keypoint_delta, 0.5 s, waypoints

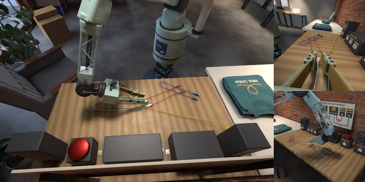R 17 700 445, 89 46 8, 9 0 -100, 21. Camera 770, -1 82 58, 100 1 0

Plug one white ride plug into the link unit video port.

R507533500500500501501501501
